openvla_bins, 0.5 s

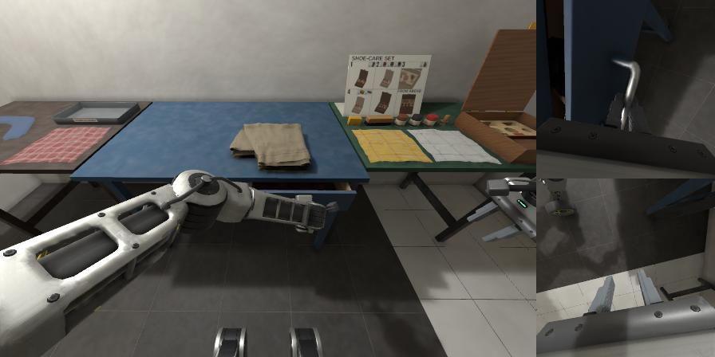R 512 117 424, 0 64 77, 0 -77 64, 40. L 114 123 664, 0 13 99, 0 99 -13, 12. Base. Head 0 45. Camera 1245, 0 -71 -71

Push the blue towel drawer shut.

128 128 128 128 128 128 92 128 120 136 131 129 129 0 128 128 128 128 128
